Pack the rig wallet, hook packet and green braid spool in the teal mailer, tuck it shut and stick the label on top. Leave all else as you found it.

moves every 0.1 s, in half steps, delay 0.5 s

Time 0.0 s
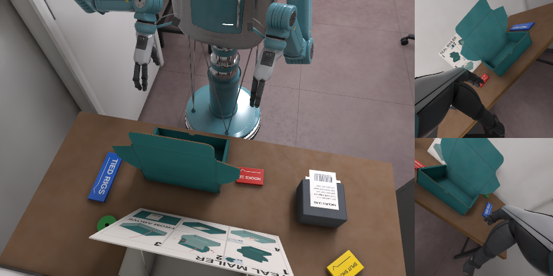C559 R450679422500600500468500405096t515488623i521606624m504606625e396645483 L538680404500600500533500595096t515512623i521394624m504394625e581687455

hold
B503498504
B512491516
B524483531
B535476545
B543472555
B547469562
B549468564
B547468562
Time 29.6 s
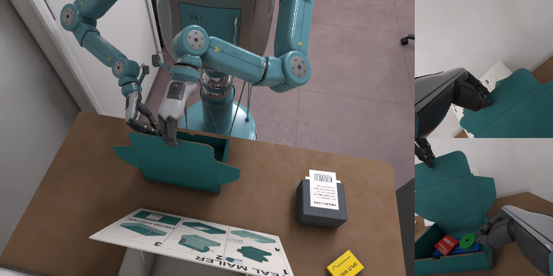C559 R455697378571557459450500413000t515541624i521551626m504549625e384662473 L477647340491590458519543588000t515460624i522447626m504446625e553647388

Rt500503499 L505542518463500509500t503475488i497521490
L504554515469500506500
L504562512476500503500t503477489i497523489m502512494e515530520
L500564507483500500500e510524517
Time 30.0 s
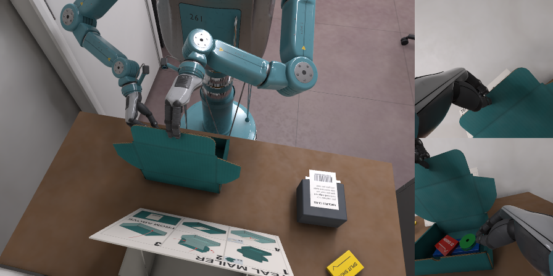C559 R455697378571557459450499413000t515541624i521551626m504549625e384663473 L478648346485573433515569571000t515459624i522446626m503446625e560654391

L501560503486500503500e505522518
R499508502 L500556500487500501500t503475488i497521490m500509496
L498552499490500500500
L500526500504498498500
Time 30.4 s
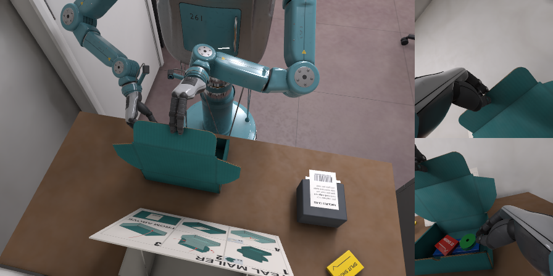C559 R455697378571557458450499413000t515541624i521551626m504550625e384663473 L479654350481551416510586550000t515457623i523446626m503445625e564661395

Rm500499500 L500494500519498494500t504471487i497519491
L499468497530500491500
L498458492537500491500e493472478
R499496502 L498458489534500492500e487468477
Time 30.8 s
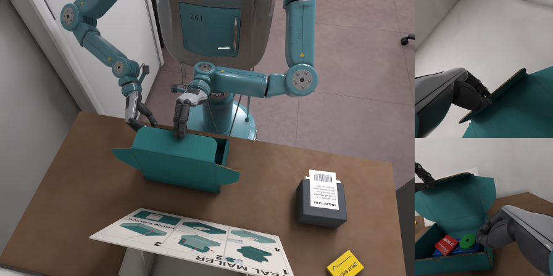C559 R455697378571557458450499413000t515541624i521551626m504550625e385662473 L480663351480539410508592538000t515461624i522448625m505446624e565665399

R499482502 L498464489529500493500e485472480
R500478500 L499476494518500495500
hold
L500498500503500499500
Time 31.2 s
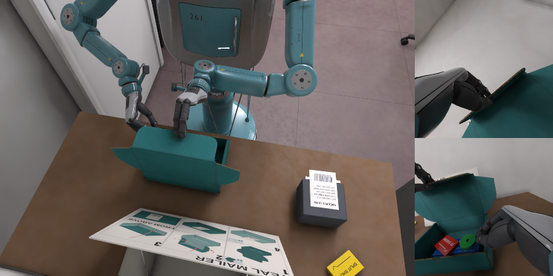C559 R455697378571557458450499413000t515541624i521551626m504549625e385662473 L480659352481550416511587549000t515460624i521448625m504447624e564663396

hold
hold
R487478491i500498499 Lt503477490i498517493m500506497
R469456479t500500499i500501500m500503500 L501498498t501490497i499507498m500503499
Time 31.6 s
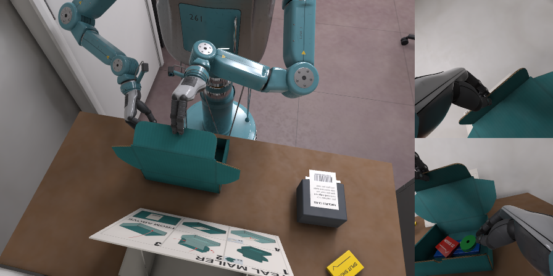C559 R455694378571557459450500414000t515541624i521551626m504549625e383661472 L479653351483564425514576563000t515460624i521448625m504447625e562659394

R446448466t500493500i500509501m500510501 L499496497501500498500t500501500i499500500m500499500
R429450454498502499500t500487500i501515500m500513500e470440487 L497496498i497499500
R422450444498506496500t500487500i500516500m500514500e477446484 L499496497t499501499i499498499m500498499
R425450439496508495500i499509500 L501496498t500501499i499498499m500498499
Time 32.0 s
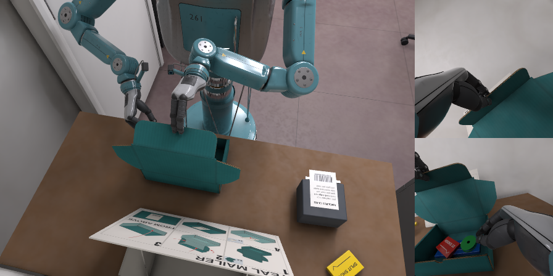C559 R455693378571557459450500414000t515541624i521551626m504549625e383660472 L479653351483565426514576564000t515460624i521448625m504447625e562659394

R433450435496510492500t500496500 L502492504t500504499i500495499m500495500
R438452434494512491500m500502500 L505488511499500502500t500510500i500488500m500490501
R451470437495512494500i500500499 L520484523500500507500t500510500i500488500m500490501
R466490448498508496500 L543486529503500514500
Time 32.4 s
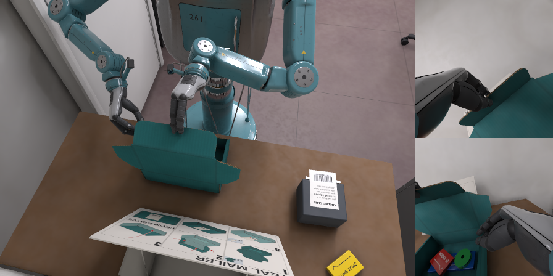C559 R442682370571557458449500414013t515533624i522561626m504560625e377649469 L479652351484566426514576564001t515462625i522446626m504446625e562658393

R483500469 L575506522513502523500i500497500e578516517
L599528507525504531500e615516530
L608536487533504537500m500499500e637510545
L605534470537504542500e640494554
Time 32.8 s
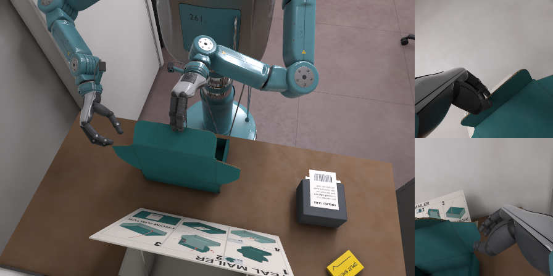C559 R428672356570551451443500418026t515527624i521567626m504566625e377645464 L480650352483565426514576564015t515468624i521438625m504438625e563658393

L596530447538504543500e629474552
L587524429540504544500e609460545
L577520412539504546500e583456535
L569520406539504546500
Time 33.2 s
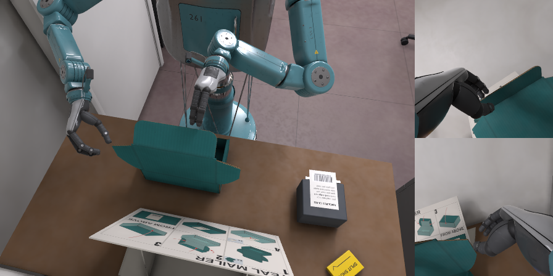C559 R425672350570550449441501419026t515526624i521567625m504567625e378644461 L494652356472568433503571570025t515473624i521433625m504434625e578661397

L558530414539506546500
L547540428538504548500
L529554457532502539500
L511556483524502529500
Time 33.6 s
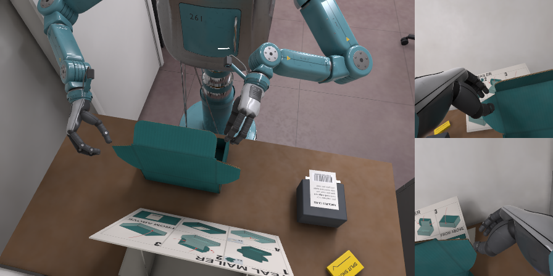C559 R425672350570550449441500419026t515526624i521567625m504567625e378645461 L514659346447571454487547587025t515473624i521433625m504433625e604657408

L502538497513502516500
hold
hold
hold
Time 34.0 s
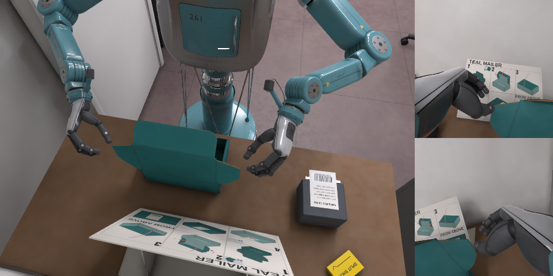C559 R425672350570550449441500420026t515526624i521567625m504567625e378645461 L526666328421557477479510597025t515473624i521433625m504433625e614650412

hold
R519500494t500502500i500499500m500497500 L479502505t500499500i500502500m500502500
R538500490497500501500t500504500i500496500m500495500 L460502509t500496500i500504500m500505500
R547502488 L453502509i500504500
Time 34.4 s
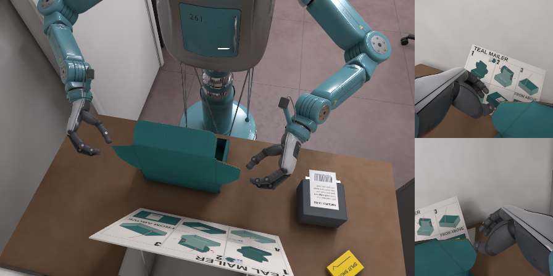C559 R425672350570550449441500419026t515526624i521567625m504567625e378645461 L527672328415550483480500598025t515473624i521433625m504433625e613651412

R541500489t500504500i500496500m500495500 L457502510i500504500m500505500
R525500495t500503500i500496500m500495500 L474500506t500497500i500504500m500505500
R510500500t500503500i500496500m500495500 Li500504500m500505500
Rt500503500i500496500m500495500 Lt500497500i500505500m500505500
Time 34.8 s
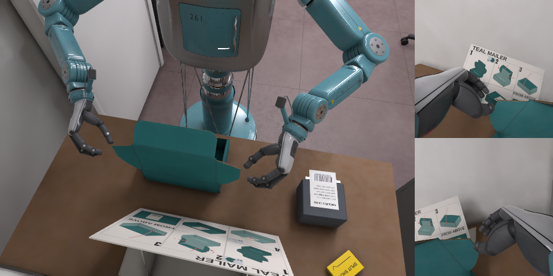C559 R429672349570550449441500419022t515528624i521566625m504564625e379647459 L523672329415550483480500598022t515472624i521435625m504435625e611654412

Rt500504500i500496500m500495500 Lt500497500i500505500m500505500
Ri500496500m500495500 Lt500497500i500505500m500505500
Rt500504500i500496500m500495500 Lt500497501i500505500m500505500
Rt500499500i500496500m500499500 Lt500497500i500505500m500502500
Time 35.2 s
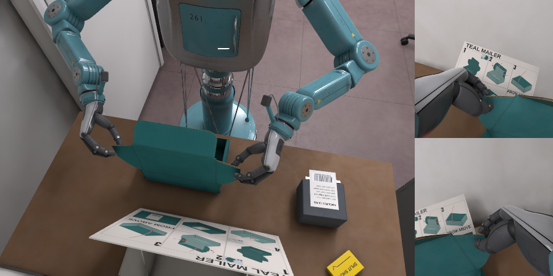C559 R435672348570550448441499420013t515532624i521561625m504558625e382650457 L517672330415550483480500598013t515468624i521440625m504441625e607657410

R500500500500502500500i500496500e498494499 L499500502500498500500t500497499i500502499m500502499
R504502505500514500500i500495500 L499502509500484500500t501489496i499506497m500504497
R508502513502530501500t501509497i500497498m501495498 L499502516500470500500t502482493i499510495m500507496e480542518
R513500523500542500500t502518495i499493496m501492497 L498502525500460500500t502481492i499510495m501508496e468554522
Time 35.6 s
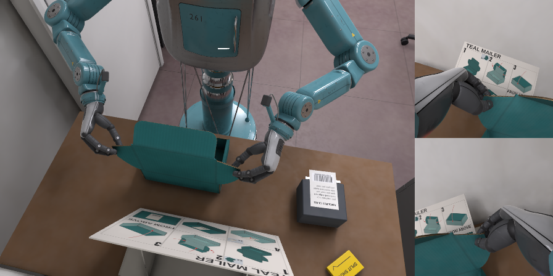C559 R435672348570550448441499419005t515535624i521556625m504554626e382650457 L517672330415550483480500598005t515466624i521445625m504446626e607657410

R517498528500546500500t502523491i499490494m501490495 L496502531500454500500t502481493i499511496m501510496e457558521
R525498531498546499500t502520492 L490500539499454502500i499510495
R532500531498542499500t503519493m500488494 L484500545499458502500i499511495m500510495
R541500528498536499500t504517493 L475500544500464500500t503483493m500511494
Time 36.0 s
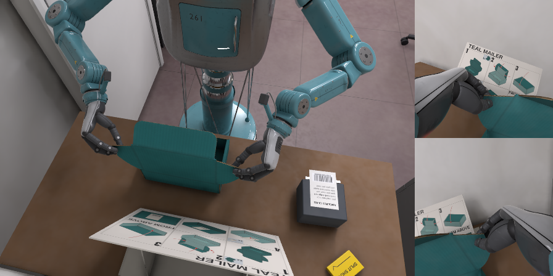C559 R435672349564550442433500426003t515535624i521551625m504554626e383653457 L517672331418550474469500595000t515463624i521450624m504446625e605661412

R550500522500528500500t504517494i499489495 L465500541500470500500
R554502517501522498500e560530461 L460502538500476500500m501509496
R553502514501518498500e556524463 L459506535502482501500
R551506513500516500500t502519492m501493496e555524469 L459508532502486501500t501482493m501505498
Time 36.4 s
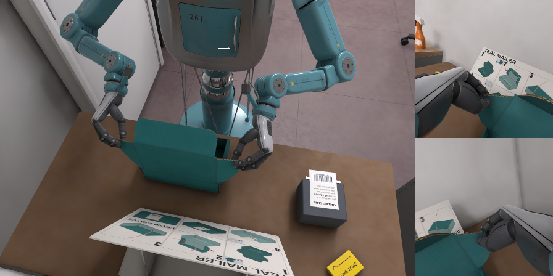C559 R438672355542550424412499452000t514539623i521551624m504554626e392664455 L516672338430550448441501581000t515461623i520449624m504446626e595673417

R549512514500512500500 L462514535500488500500
R543520519498508499500t501520492m501495497 L468520536499492502500e468514515
R539526524497504498500t500520492i501490496 L476528539498496503500
R532534527495500497500 L483536539497502505500
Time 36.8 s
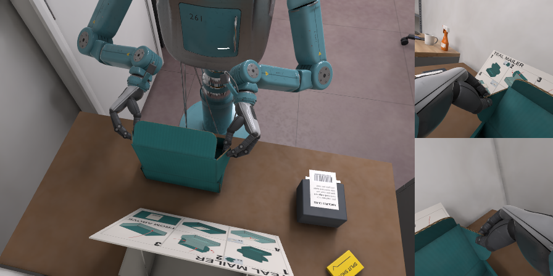C559 R446672359529550418406500467000t516538624i519551624m504550625e401670450 L511672344440549437428501569000t516462623i520449624m504450624e584679418

R527542528495496497500 L489542538497504505500
R525546527493492496500 L492546536497506505500
R522548525493492496500e505528549 L495550533496508507500t498481492
R518552524493492496500t499518492i499485494e504526551 L497554529496508507500
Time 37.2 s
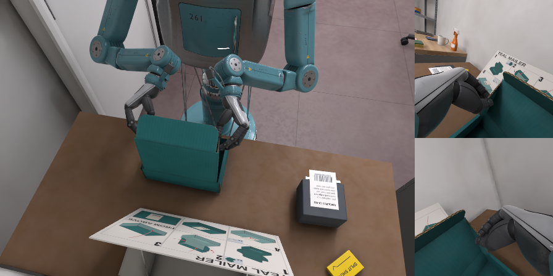C559 R454675363519547414402499478000t517538624i519554625m504552625e412676447 L506675352447547429420501560001t517463624i519447625m504449625e574684421

R513554521493492496500 L499556526496508507500
R506554516495492497500 L504554519497506505500e530502523
R502550516497492498500 L507552514498506503500e529498517
R495546514497494498500 L512548508499506504500e529496515
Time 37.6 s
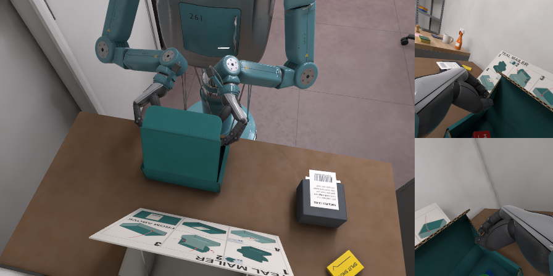C559 R456682370518541411402499480002t517538624i521556626m504553625e414681455 L507682359446541426420501560001t517463624i520445625m504448625e577687429

R490538510498494499500t501517494i497484493e489502531 L513540506501504503500e525496512
R494526505e494502523 L508526503t502481493i500515494
hold
Rt504519493m501492496
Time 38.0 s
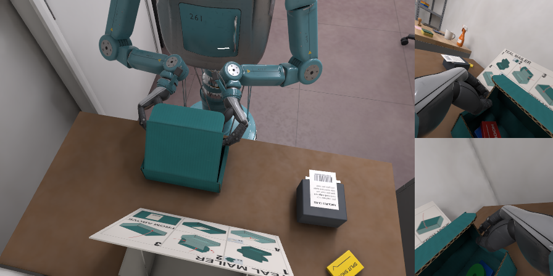C559 R456691375520535409402500479000t515539623i523556625m504552625e412684464 L509691364444535425420501560001t514463623i520447625m504448625e583688435

hold
Lt503485495i499510496m500504498
Lt501495499i500503499m500501500
L496504502t500501500i500499500m500499500
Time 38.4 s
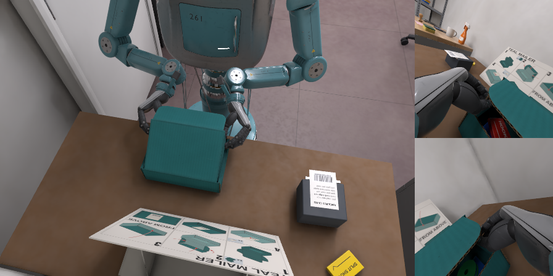C559 R454696377521533408403500478000t513538624i520553624m504552625e411684468 L511696364443533425421500561000t513463624i520448625m504449625e586688437

L498504503t500501500i500499500m500498500
L498504503t500501500i500498500m500498500
L499502504t500502500i500498500m500497500
L499502504500502500500t500505500i500493500m500492500
L501502506t501511500i500486499m500484500
L505500511t501515500i500480498m500477499
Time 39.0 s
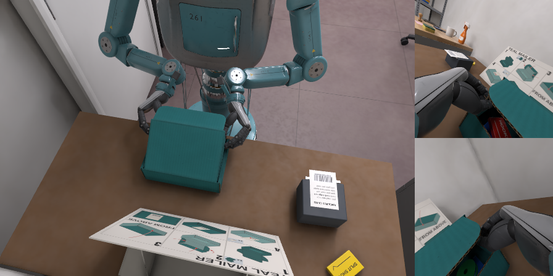C559 R454696377521534408403500477000t514538624i520553624m505553626e411684468 L511696365442534426421500561003t513465624i521446625m504448625e586687437

L518494524500504500500t501518500i500480499m500474498
L535488531500512500500t501518500i500483500m500481499
L556488514500530500500t501511500i500491501m500491501
L569488487500546500500t501505500m500499502
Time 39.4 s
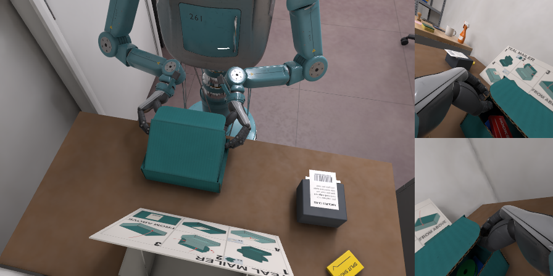C559 R454696377521534408403500477000t514538624i520553624m505553626e411684468 L511697366442534426422500562016t513470624i521439625m504440625e587687438

L564480473499554494500e631390485
L546468475498554489500e599396490
L512452482495552482500
L487438484491550477500
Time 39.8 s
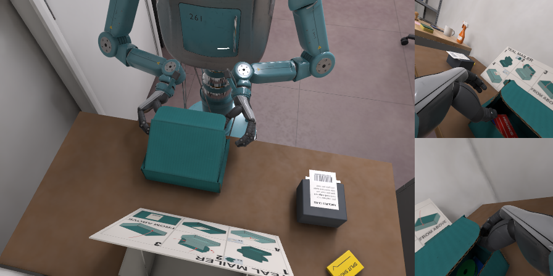C559 R454696377522534408403500477000t514538624i520553624m505553626e411684468 L518695371434534433429500570060t515490624i521417625m504414624e600682440

L474434485489548473500
Rt504519492m500491495 L471434485489548473500
L462436489488548475500
L450442492485546475500
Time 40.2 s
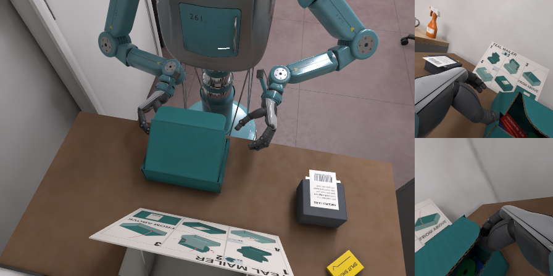C559 R454696377522534408403500477000t514538624i520553624m505553626e411684468 L526688367416539462461506592060t515491624i521416625m504416626e622660436

L425462507482542483500
L404484520481538489500
L393496526480536494500e437522433
L390496527479536495500e428516432
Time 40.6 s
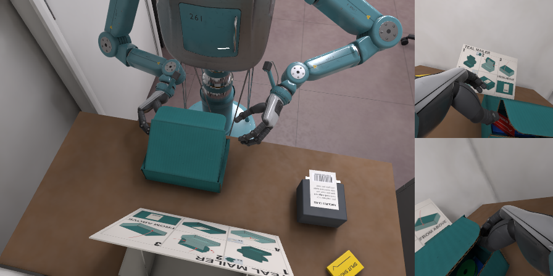C559 R454696377521534408403500477000t514538624i520553624m505553625e411684468 L520675365416554488497518598060t515491624i521416625m504416626e625645424

L390496527481536496500e422508433
L393498526481534496500
L408510525483528496500
L429520522488520497500
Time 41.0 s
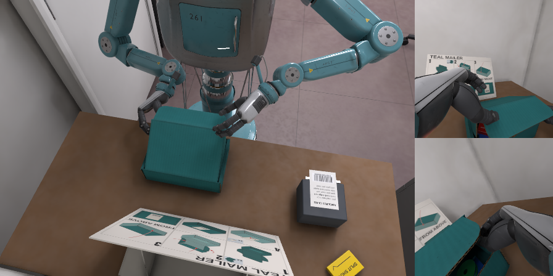C559 R454696377521534408403500477000t515538623i520553624m505552625e411684468 L501670369421561504527530591060t515491624i521416625m504416626e615645410

L457530517494512498500
L478534511
L494524505
L499510502
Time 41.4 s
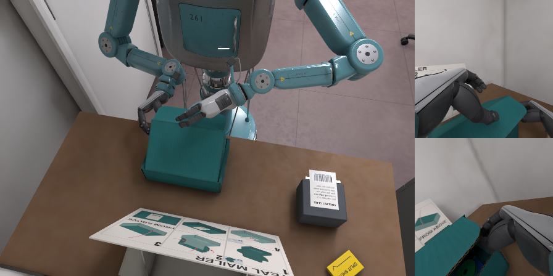C559 R454696377522534408403500477000t515538623i520553624m505552625e411684468 L479671375425565514549541577060t515491624i521416625m504416626e599647398

Rt505519493 Lt499500500
hold
Rt504515495i500491496m500493497
R502500501t501505499i500497499m500498499
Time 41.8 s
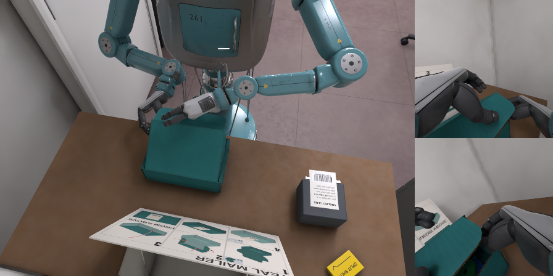C559 R454696377522534408403500477000t514538623i520553624m505552625e411684468 L472676378426566516554542573060t516491624i521416625m504416626e593651396

R503500502t500499500i500501500m500501500
R502500504m500502500
R502500504t500498500i500501500m500502500 Lt499499500
R501500506t500498500i500501500m500502500
Rt500494500i500505500m500507500 Lt498499500
R501500506t500489500i500513499m500514499
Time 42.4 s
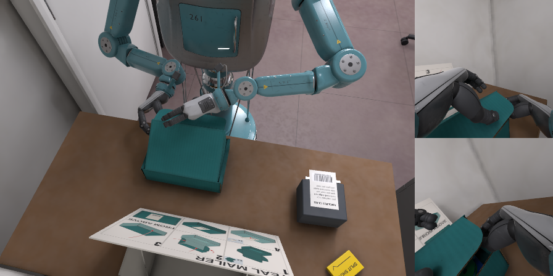C559 R454696377522534409403500477002t515537624i521554625m505553626e411684468 L472677378426566516554542573060t516491624i521416625m504416626e593652397

R500498510t500484501i500519500m500517500
R498494528t500483501i500518501m500516500
R489490541500498500500t501490500m500511500
R452486538500490500500e434464540
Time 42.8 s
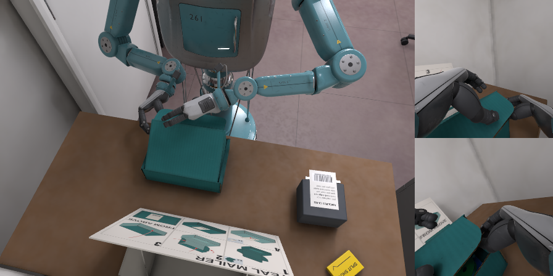C559 R455697378522535409403500476008t515534624i521557625m505557626e411685469 L472677378426566516554542573060t516491624i521416625m504416626e593652397

R416484520501484498500e404438548
R415474479516478491500t500499500e414436534
R437462440531476483500e437442493
R459452414539476478500e451440445 Lt499500500
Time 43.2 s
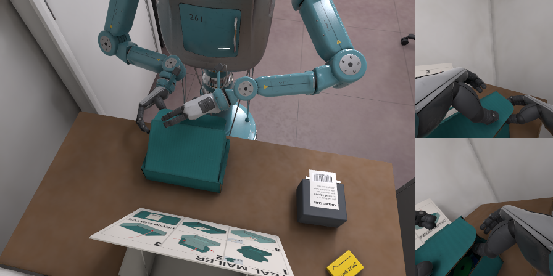C559 R454695383523535409403500476045t515517625i521577626m505576625e409684472 L472677378426566516554542573060t515491624i521416625m504416626e593652397

R473452404542478478500e461438415
R491462402545476477500m499500500 Lt499501500
R511472401547474477500
R540488406546474475500
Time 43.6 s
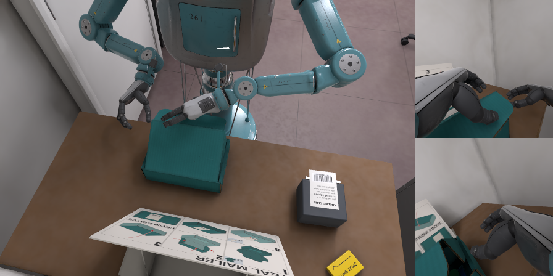C559 R440692382535540416407507464048t515516624i521578626m505578625e395675479 L472677378426566516554542573059t515490624i521416625m504416626e593652397

R564504413545472477500
R577516419543472479500
R577518422540474481500
R571528442529482486500
